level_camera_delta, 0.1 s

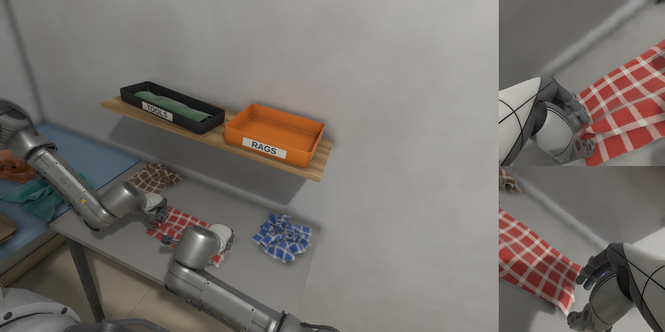R -12 685 528, 5 99 13, 38 -14 91, 43, tips 14 21 134, 25 81 136, 7 81 135, -12 81 131. L -216 733 665, 2 100 4, -34 4 -94, 26, tips 15 -29 134, 25 -72 135, 7 -72 136, -11 -73 131. Base. Camera 752, 7 57 82, 99 -13 0

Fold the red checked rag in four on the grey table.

R500500500t500500500i500500499m500500501r500500500 L500500500500500500495t501497500i500503500m500505499r500504500
